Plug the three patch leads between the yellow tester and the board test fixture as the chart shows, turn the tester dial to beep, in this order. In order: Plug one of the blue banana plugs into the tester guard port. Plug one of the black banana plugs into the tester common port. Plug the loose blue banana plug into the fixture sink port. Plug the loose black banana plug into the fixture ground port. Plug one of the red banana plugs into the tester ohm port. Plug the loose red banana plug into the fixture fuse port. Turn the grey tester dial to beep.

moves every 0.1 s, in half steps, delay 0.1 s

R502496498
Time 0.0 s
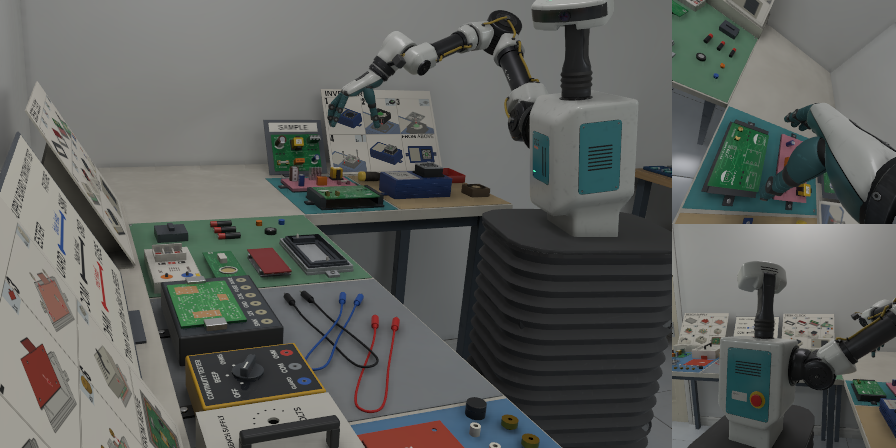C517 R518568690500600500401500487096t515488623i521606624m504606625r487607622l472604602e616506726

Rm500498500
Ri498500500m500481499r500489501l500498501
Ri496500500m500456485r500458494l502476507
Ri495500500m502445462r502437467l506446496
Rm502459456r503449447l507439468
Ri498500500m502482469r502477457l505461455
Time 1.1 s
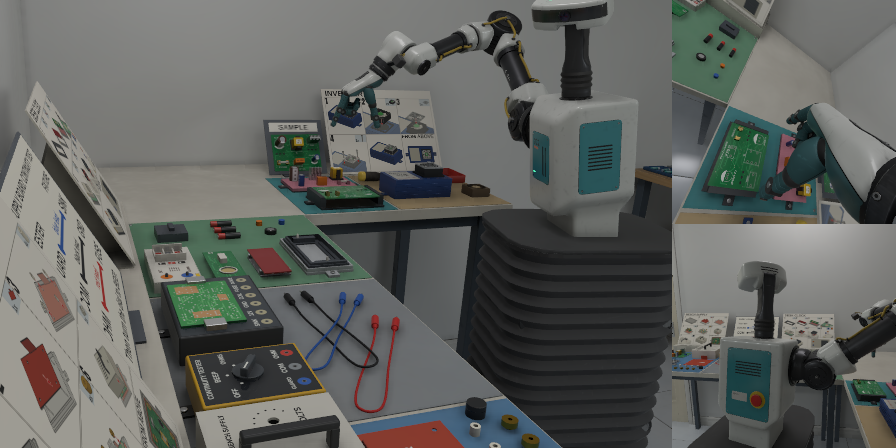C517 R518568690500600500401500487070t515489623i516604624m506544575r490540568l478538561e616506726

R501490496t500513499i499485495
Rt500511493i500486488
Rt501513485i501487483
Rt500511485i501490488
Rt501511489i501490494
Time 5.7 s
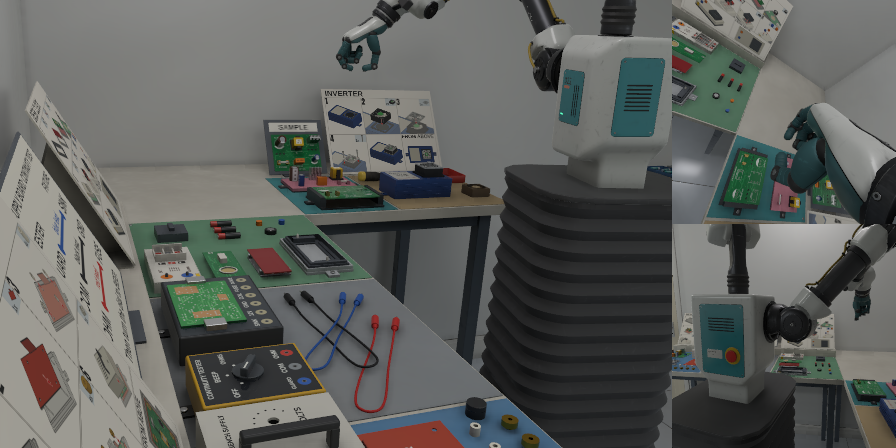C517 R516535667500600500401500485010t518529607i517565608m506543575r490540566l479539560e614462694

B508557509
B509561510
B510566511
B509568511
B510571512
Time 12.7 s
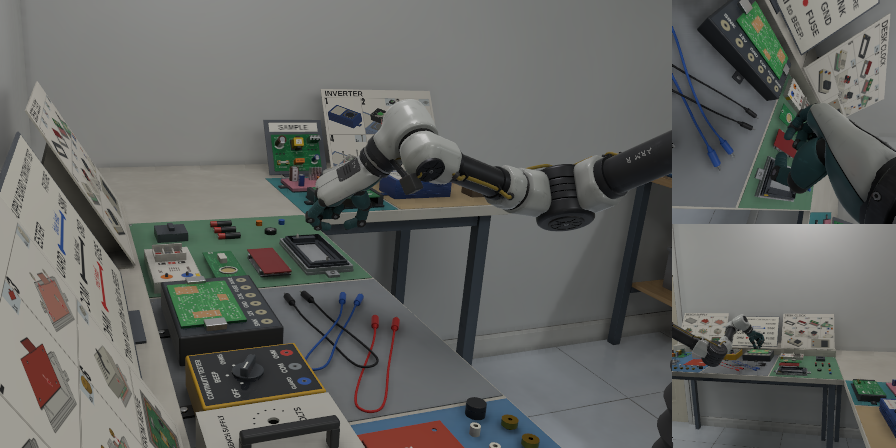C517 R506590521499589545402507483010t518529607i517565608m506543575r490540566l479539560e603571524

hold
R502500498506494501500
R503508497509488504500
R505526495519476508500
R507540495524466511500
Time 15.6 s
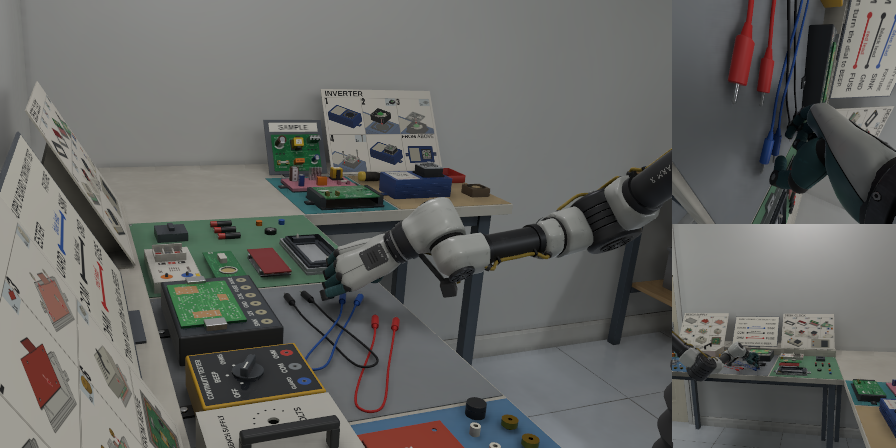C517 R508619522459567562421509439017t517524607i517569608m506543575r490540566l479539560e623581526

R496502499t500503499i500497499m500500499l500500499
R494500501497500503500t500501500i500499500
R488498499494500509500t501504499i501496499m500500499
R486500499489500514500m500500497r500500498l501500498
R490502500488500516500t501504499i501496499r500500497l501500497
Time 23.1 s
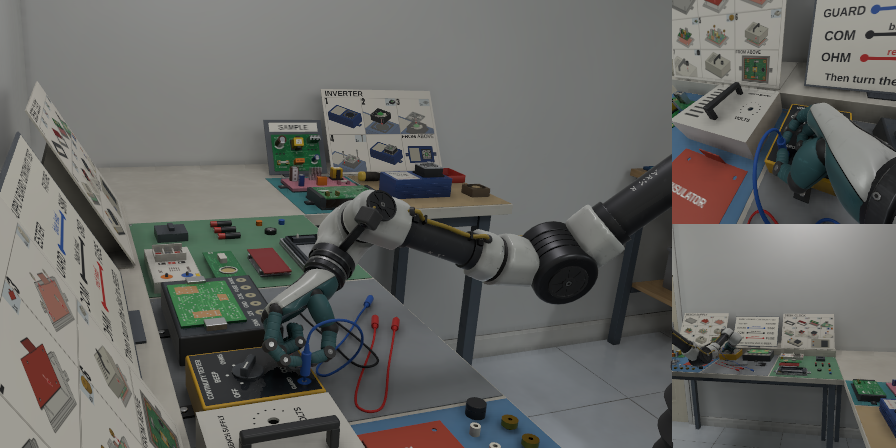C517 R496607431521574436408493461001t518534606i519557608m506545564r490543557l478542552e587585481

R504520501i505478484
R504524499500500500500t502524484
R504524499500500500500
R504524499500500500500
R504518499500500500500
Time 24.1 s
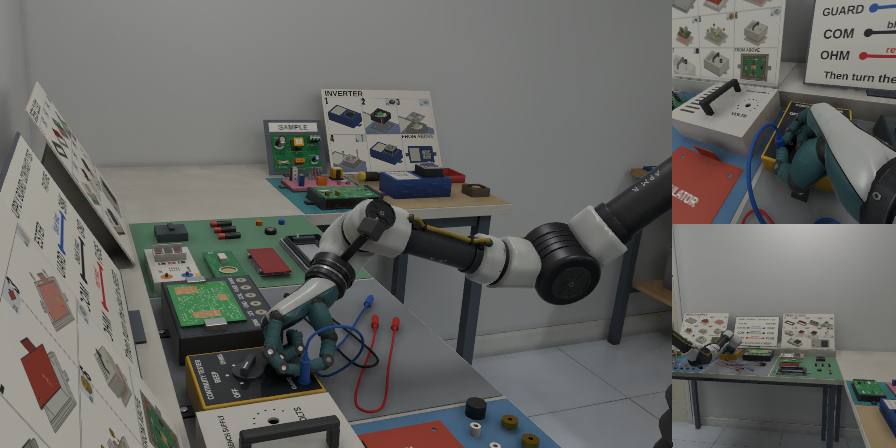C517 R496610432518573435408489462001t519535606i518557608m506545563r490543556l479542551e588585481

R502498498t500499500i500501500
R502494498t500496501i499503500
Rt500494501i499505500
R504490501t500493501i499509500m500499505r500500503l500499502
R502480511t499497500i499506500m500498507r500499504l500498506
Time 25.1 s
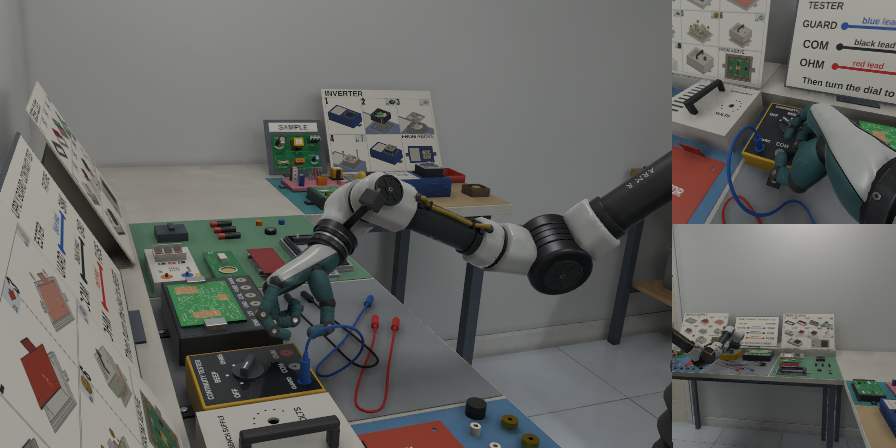C517 R494603446511582445406490467010t518529606i517565608m506544573r490541564l479539558e589584488

R499488635560522523500
R500496633562518526500r500499501
R504502630564514526500r500499501
R506508624565510529500
R509512621567506529500
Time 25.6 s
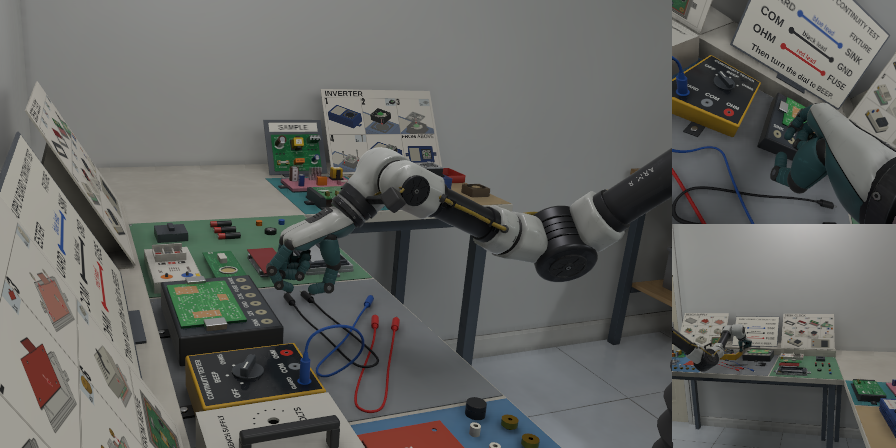C517 R493602480487599491404485476010t518529606i517565607m506544574r490540566l479539559e596584502

R507516616567502529500
R510520606566496527500
R510524603566494525500
R511528592564490524500
R508532584560488523500
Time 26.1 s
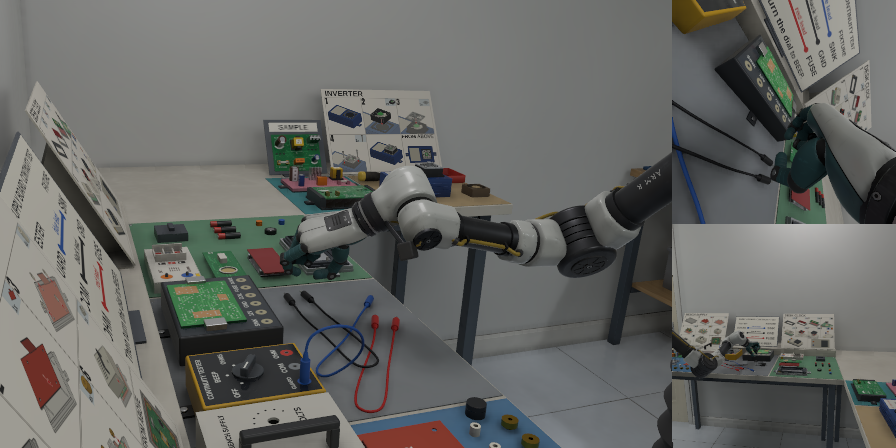C517 R494606508466585541408480466010t518529606i517565607m506544574r490540566l479539559e608586511

R507534561546488516500
R504530536528492510500
R503518515513496505500
hold
hold
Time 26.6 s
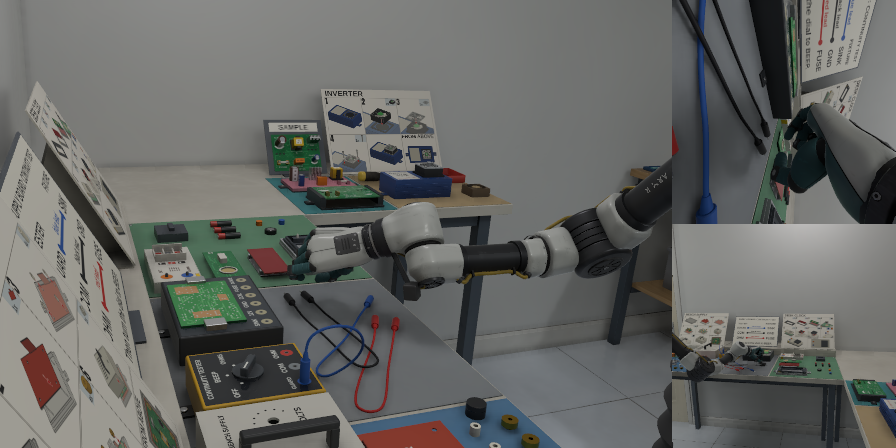C517 R494612520454566560413482454010t518529606i517565607m506544574r490540566l479539559e615587515

hold
R500504502t500502500i500499500
R497512503502498500500t500505498i501496498m500500498r500500498l500501499
R497522503t500502499i500498499m499500500r499500500l500501500
R500528502t500504498i501496498m500500498r500500498l500501499
R502526500t500498501i500501501m500500501r500500501l500500501
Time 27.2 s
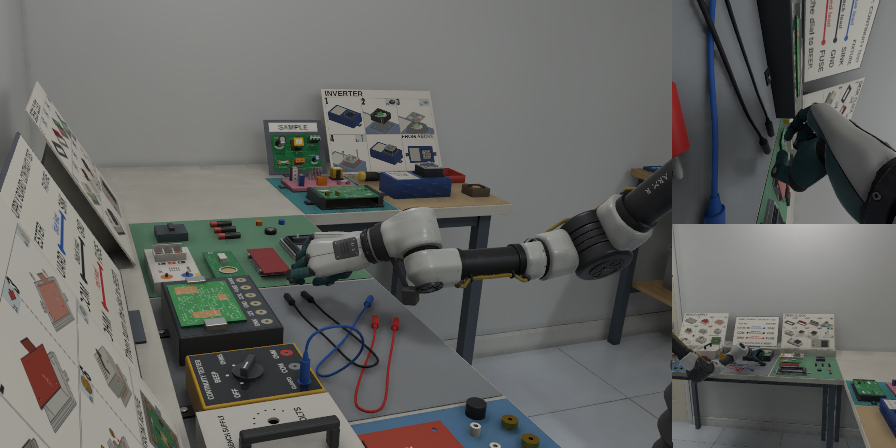C517 R494615521454566560414482453006t518532605i518563606m506544573r490540565l479539559e615588514

R502522498t500497501
R500512498i499502502
R502508500500500498500t500499501
R504502501t500503499i500498499
R510500502503500497500t500501500i500499500
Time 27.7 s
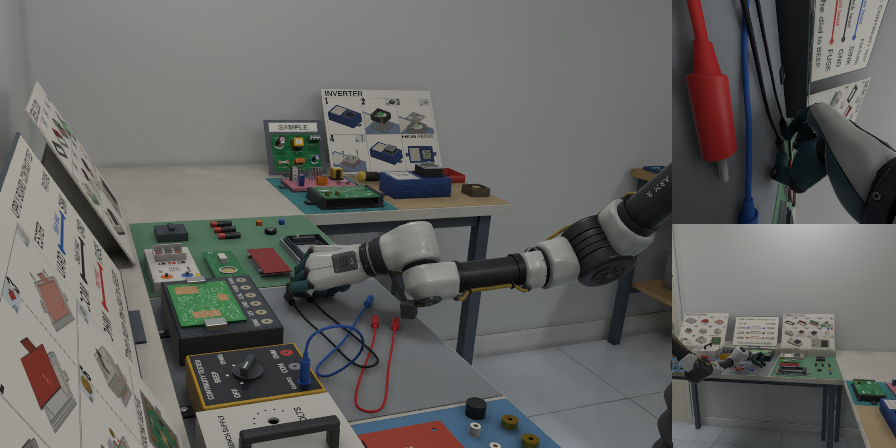C517 R494620521454566560414483453009t518530606i518564608m506544574r490540566l479539559e615590511

R511498505506500491500t500503499i501496499m500500499r500500499l500500499
R513500505507500485500t500506498i501494498m500500497r500500497l500500497
R511502505510500482500t501509496i502491496l501500497
R510504502510500482500t500498501i500501501m500500502r500500501l501500501
R506502499507500487500i499503502m500500502l500500502
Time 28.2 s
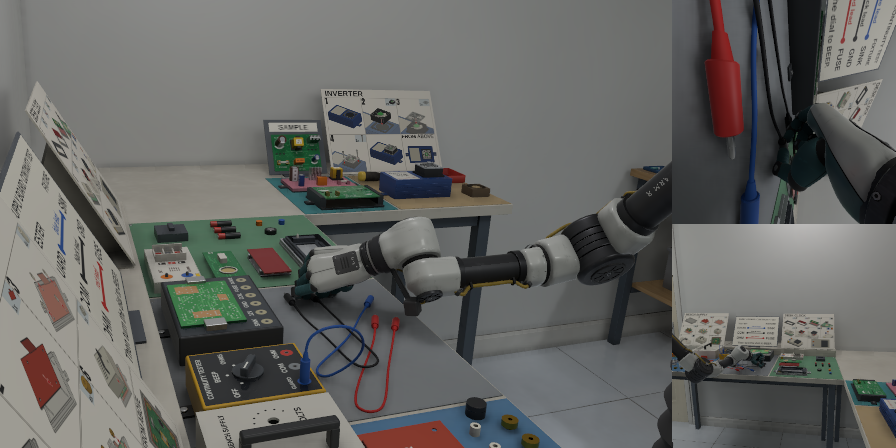C517 R496621523460567563413492452001t518536604i519559606m506544571r490540563l478539557e615589512

Rt500495503m500500502
Rt500496502m500500501l500500501
Rt500502502i500496501
Rt500503501
Ri500495500
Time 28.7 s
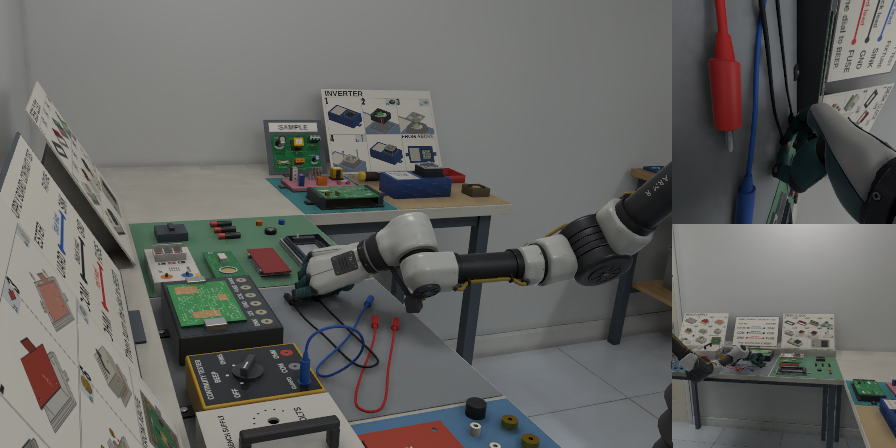C517 R497622522463567565412498452004t517533606i518561608m506543574r490540566l479539559e614589511

Rt501503499i501494499
Rt501500499i501497498
R502502502t501504497i501494496m500500498r500501498l500500498
Rt501508495i502491494m500500497r500500497l501500497
Rm500500497
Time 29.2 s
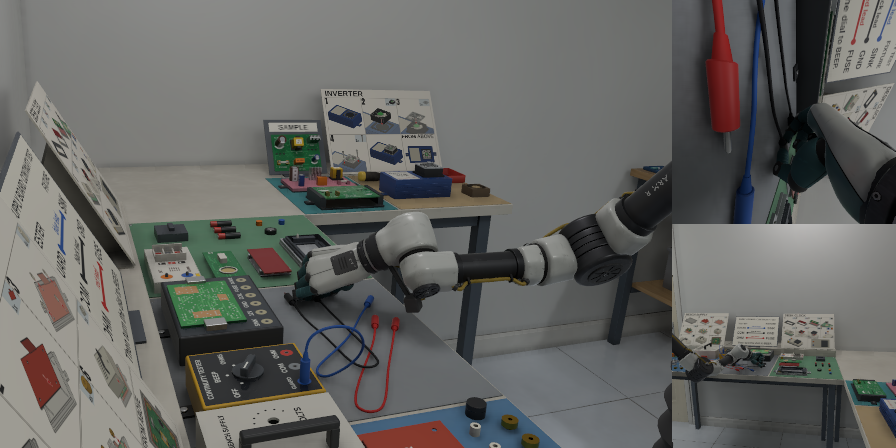C517 R497622523463567565412498452001t517535606i518558608m506543574r490540565l479539559e614589511

Rm500500497r500500497l501501497
Ri502490495m500500497r500500497
Rm500500497l500500498
Rm500500497r500500497l500500498
hold
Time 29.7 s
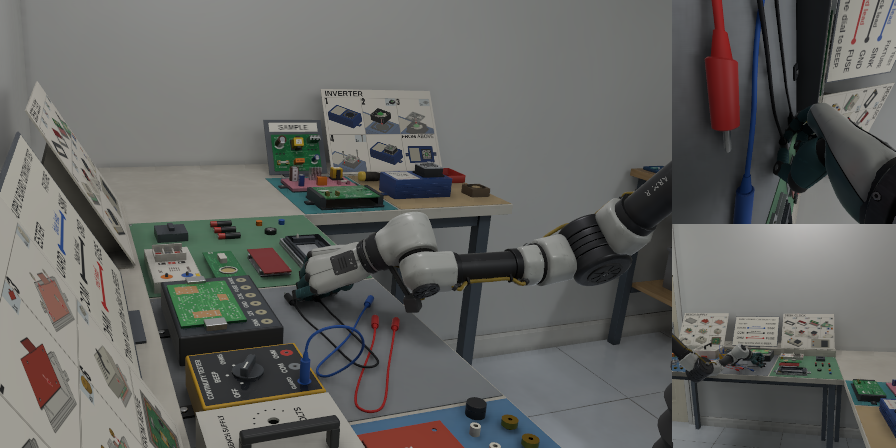C517 R496622523463567565412498452001t518535606i519558608m506543569r490540561l479540555e614589511

Rm500500497r500501497l500501498
hold
hold
R505484497498500500500m500501498r499501499l500501499
R502462490494502499500
R497434465478508499500t501507497i501492496r500501499l500501499
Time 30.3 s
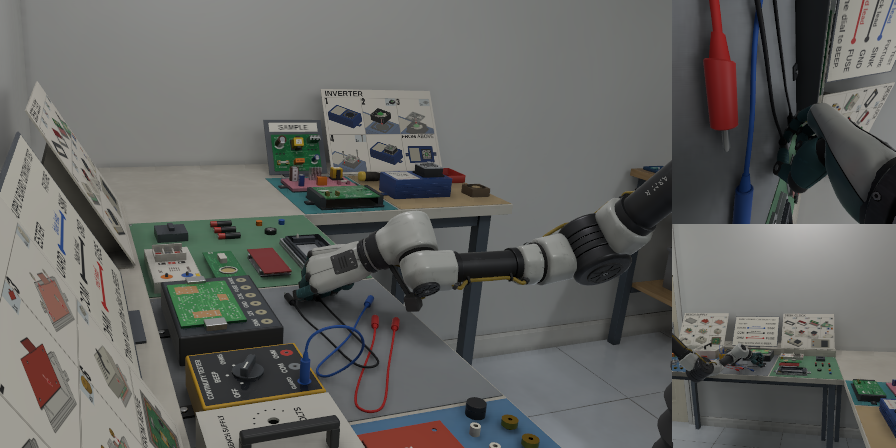C517 R497621523464568564412498452001t518535606i519558608m506544564r490541557l478541552e614589511

R493420437458514497500t501504499i500495498m500501499r500501499
R492424412442516494500t501503499i500496498
R491436400435518490500
R491452392433516487500r500501500
R489460389434514486500
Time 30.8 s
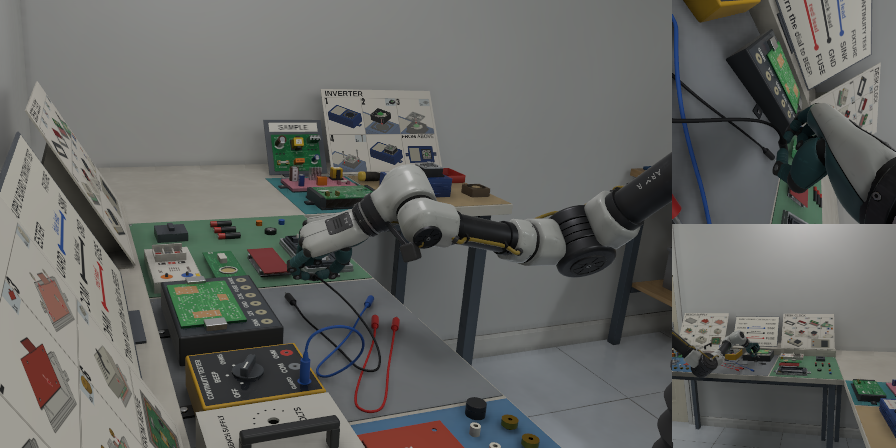C517 R495606504473589536407486466002t518535606i519558608m506545563r490542556l478542551e607586511

R492466388434510484500m500500501
R493472384432508483500
R493474380432506481500t500504498
R496480378433504479500
R497484374435500478500i501495497m500500499
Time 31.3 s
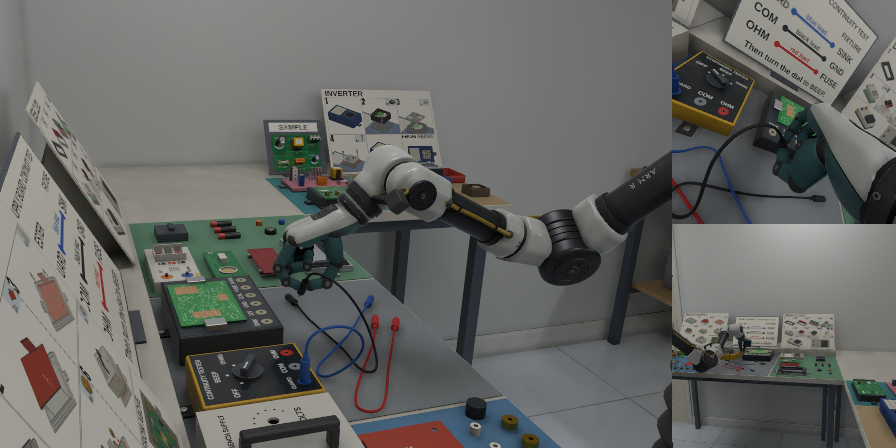C517 R493600475487598485403485482002t518535606i519558608m506545564r490543556l478542551e597585501

R497490372436496476500
R499498375438492476500
R501508382442490477500t501506498i501494497
R503522413457492482500t501507497i501493496
R504528452477496491500i501492496
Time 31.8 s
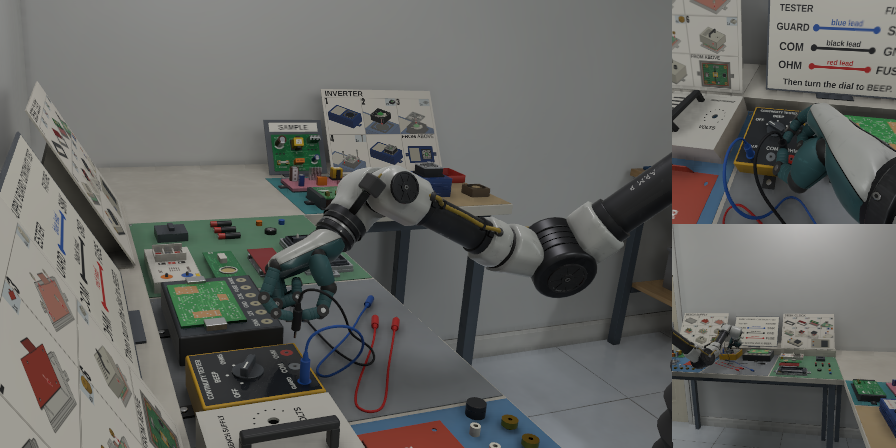C517 R493600444507578438402496483002t518535606i519558608m506545563r490543556l478542551e591586489

R504520482491498496500t501509496i502491495
Rt500506497i501494496
Rt500503499i500496498
hold
Rm500500501
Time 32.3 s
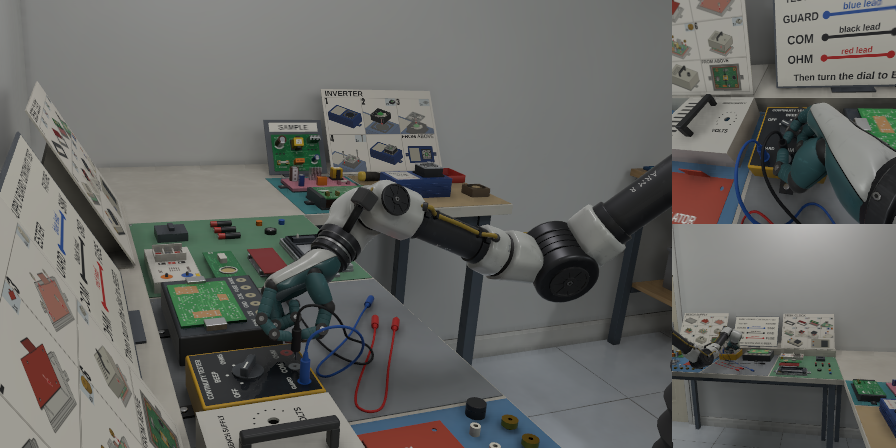C517 R493603440511574433402497481002t517535606i518558608m506545563r490543556l478542551e590586486

hold
hold
R504498499
hold
hold
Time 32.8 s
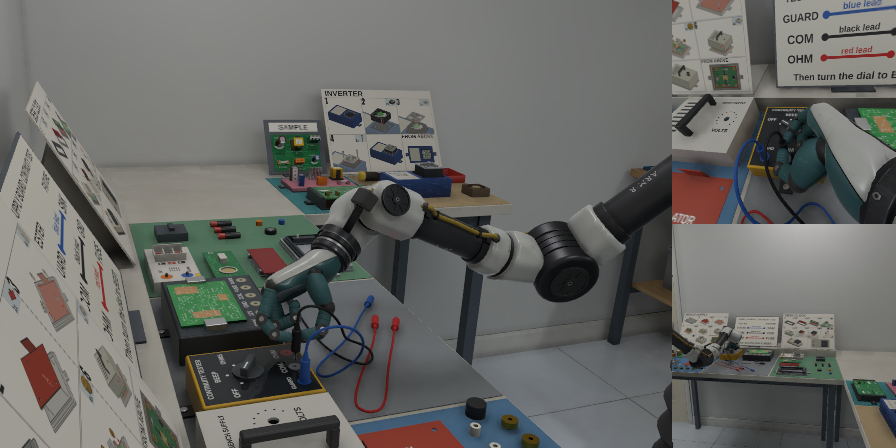C517 R493603440511574433402497481002t517534606i518558608m506545564r490543556l478542551e590586486

hold
hold
hold
hold
hold
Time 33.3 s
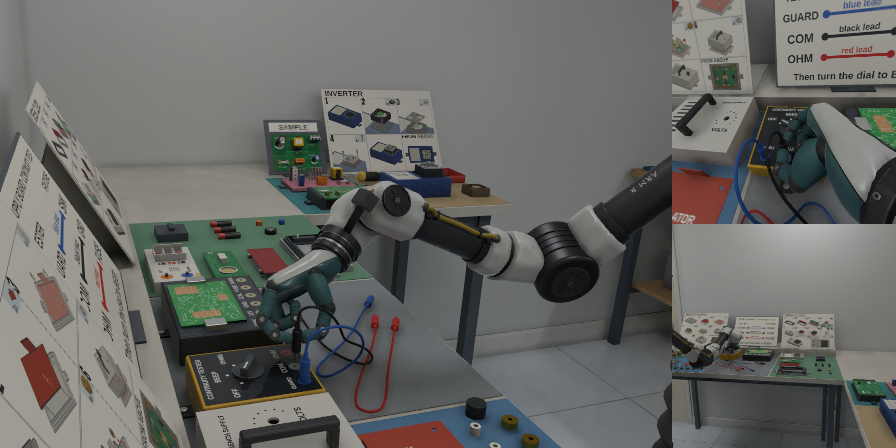C517 R493603440511574433402497481002t517534606i518558608m506545564r490543556l478542551e591586486

hold
hold
hold
hold
hold
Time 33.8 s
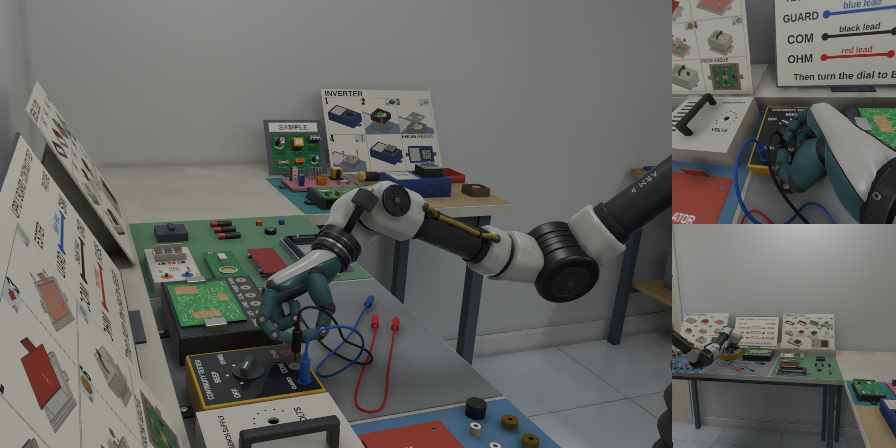C517 R493603440511574433402497481002t517534606i518558608m506545564r490543556l478542551e591586486

R502500500
R502504500
R502506500
R502504498
R502504498
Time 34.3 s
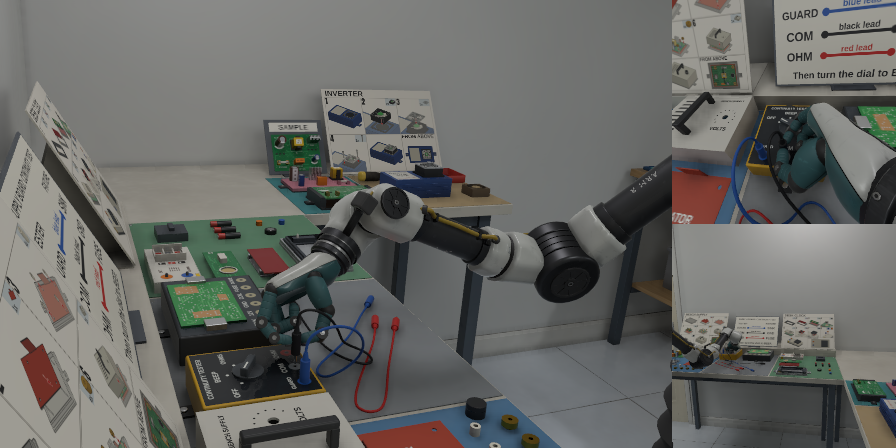C517 R493605440511574433402497481002t517534606i518558608m506545564r490543556l478542551e591586486

R502504498
R504504499
R504504499
hold
hold
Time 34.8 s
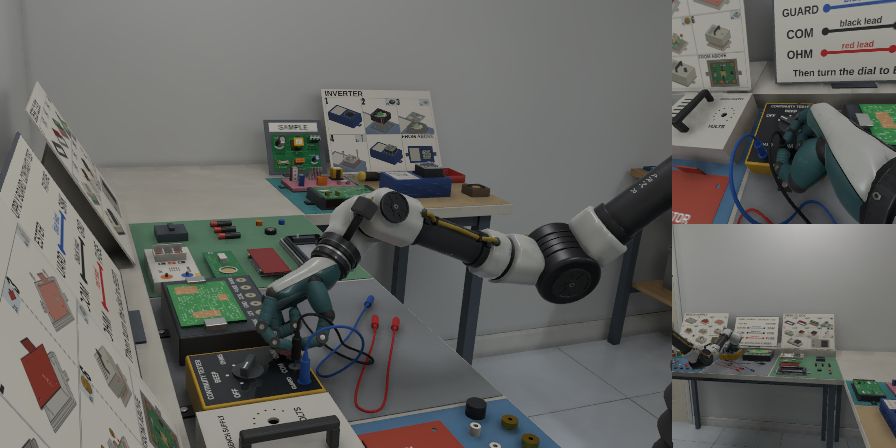C517 R493606440511574433402497481002t517535606i518558608m506545564r490543556l478542551e591587486

Rt501504498i501495497
Rt501505498i501494497
Rt500506497i501493496m500500499
R502502498t501512494i502489493m500499500r500500501l501499501
R502508498502500502500t502519489i504482488m500499501
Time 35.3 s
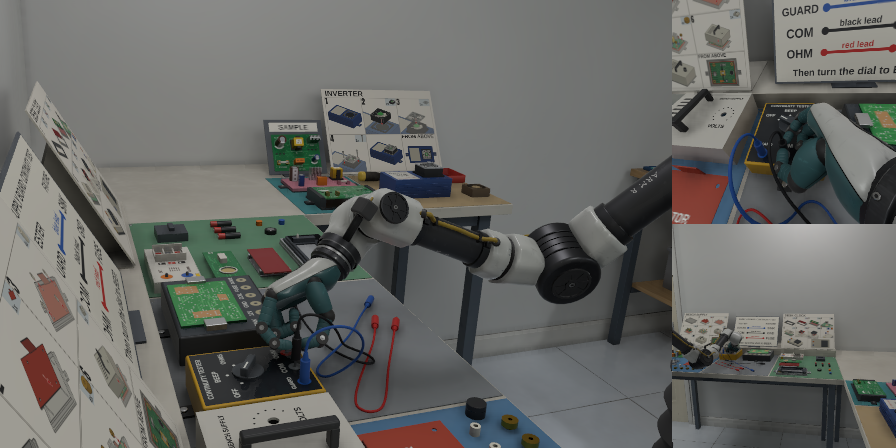C517 R493606440511574433402497481002t518534606i518557608m506545563r490543556l478542551e591587486

R502512498t503523486i505479485m500500501
R504516501500500502500t503523485i505478484m500501500r500500499l500500499
R502518500t503524485m500501499
R504522501500500502500l500501499
R504524499
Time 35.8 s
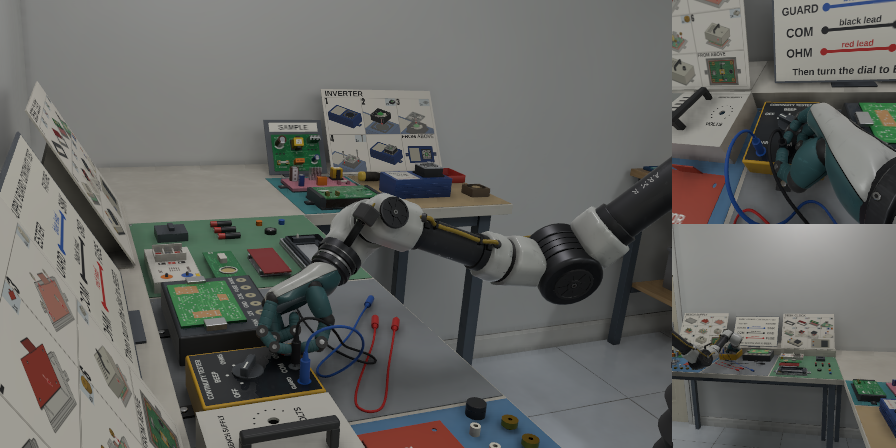C517 R493608440509574433402495481001t519535606i519557608m506545563r490543556l478541551e592587486

R504526499
R502524498
R504520501500500500500
hold
hold
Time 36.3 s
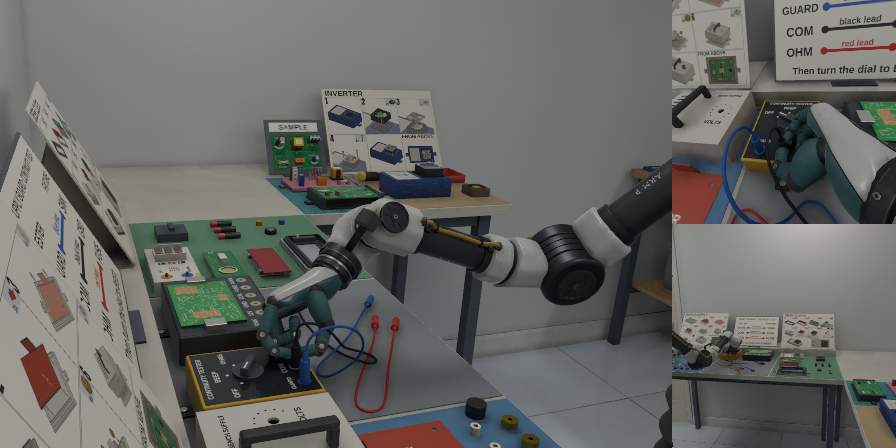C517 R493609440508574433402493481001t520535606i519558608m506545563r490543556l478542551e592588486

R504520501
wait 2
R502510500t500513493i502488493
R502500498t499500500i500499500
R502496498t500498500i500502500
R502494498t500495501i500504500
R502492498t499493501i499508500m500499503r500499502l500499501
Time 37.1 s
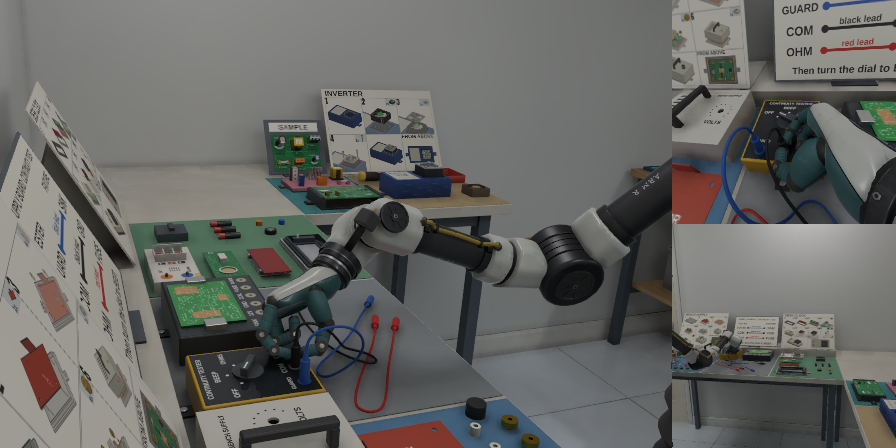C517 R493609440508574433402494481002t520534606i519558608m506545563r490543556l478542551e592588486

R504488501t498494501m500498506r500498504l501497503
R504478509502500500500t498498500i499504500m500498508r500499503l500499504
R505468526508502502500m500499507r500499506l500499503
R510456559524504501500t499501499m500500505l500501504
R520454588541506499500r500499505l501499504
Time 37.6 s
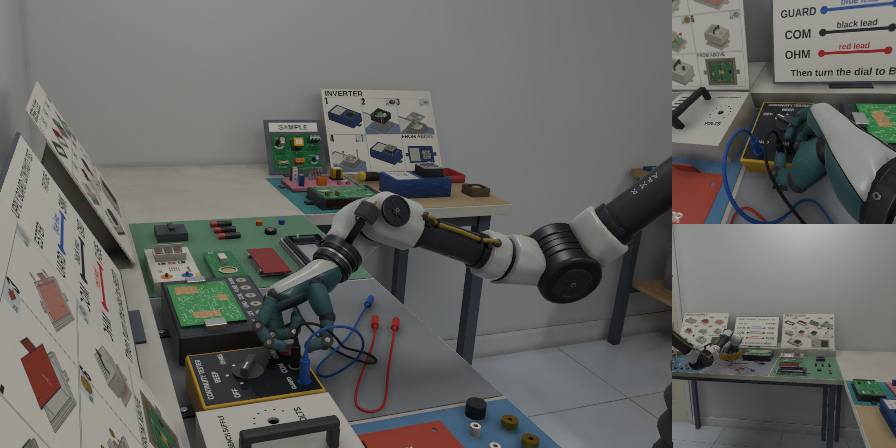C517 R493606442508575434402494482011t518528607i518566608m506543571r490541560l478540555e592587488

R528462608558510498500l501499504
R535478610566510498500r500500502
R538492609570512497500
R541500605570512497500
R543506605570514497500
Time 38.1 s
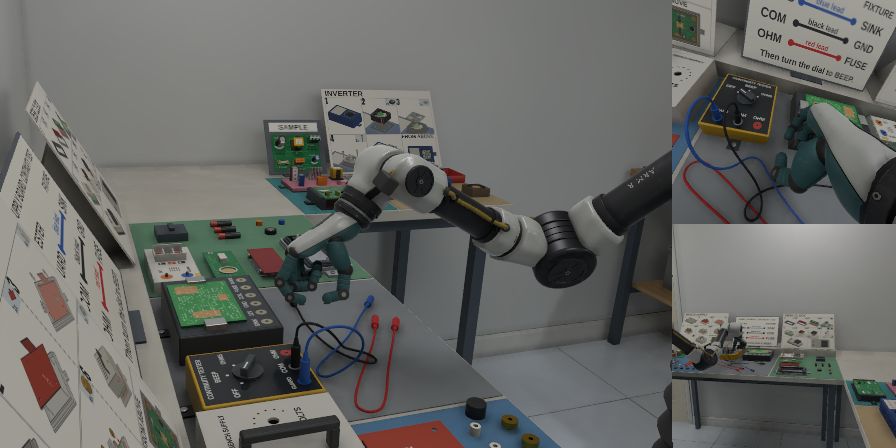C517 R499601468505596472401502489011t518529606i517566608m506543574r490540566l479539559e594585497

R545510604570514497500m500500501
R545514602570516497500
R546518598570516497500
R549524597570518499500i500499500
R549526595571518501500
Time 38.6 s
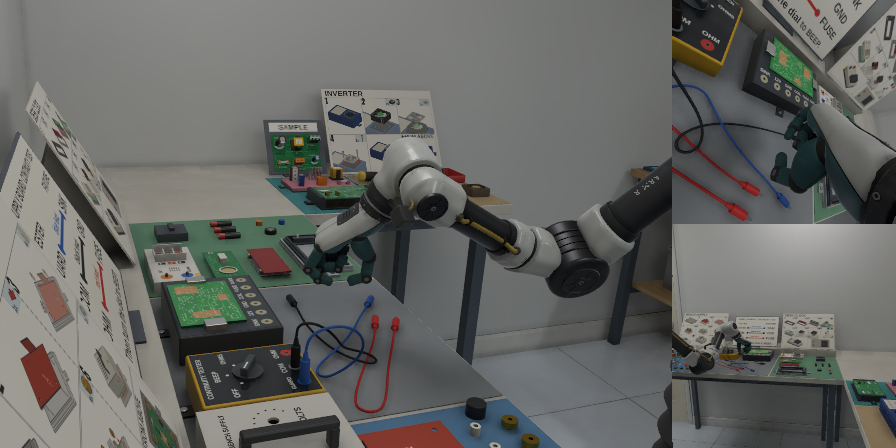C517 R509604494508596526400507504011t518529606i517566608m506543574r490540566l479539559e600589496

R550532589569518501500
R548534578563518501500
R537536557547514502500
R524532538531508501500
R513520517516504499500
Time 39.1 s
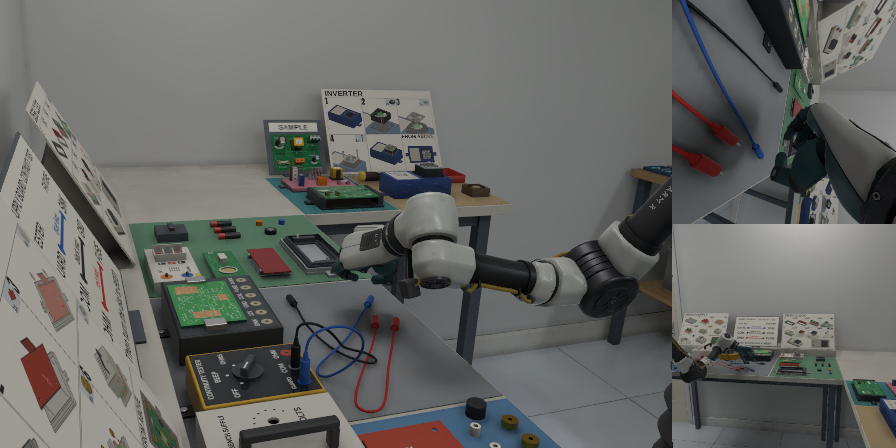C517 R520610516514572568402499521010t518529606i518565608m506543574r490540566l479539559e612596495

hold
hold
hold
hold
hold
R502506502500502502500t500501500i500499500
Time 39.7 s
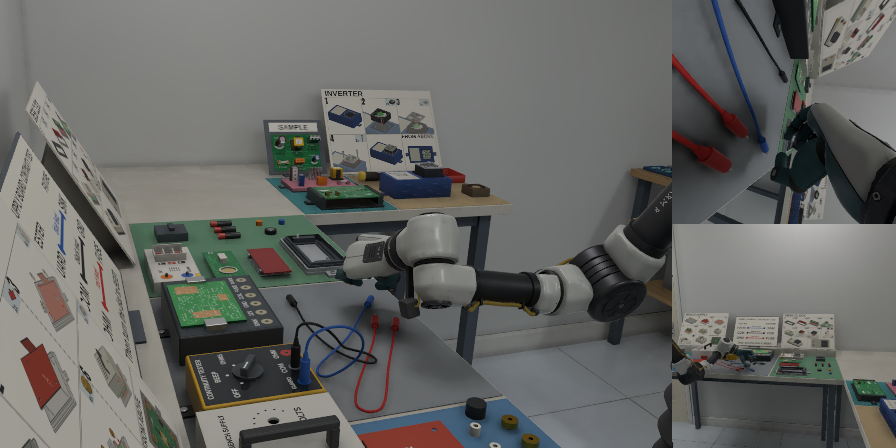C517 R522613518515567573403498522010t518529606i518565608m506543574r490540566l479539559e613597494

R503514507500504502500
R503526507498504500500
R503530505
R502530500500502500500
R502524498
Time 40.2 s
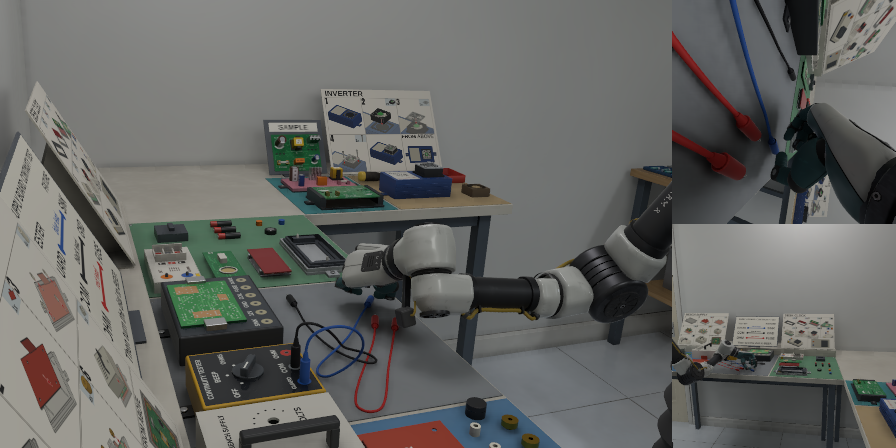C517 R522619520517567572403498524009t518529606i518564608m506543574r490540566l479539559e614597494

R502514498
R502508498
hold
hold
R500500498
Rt501504501i501495500
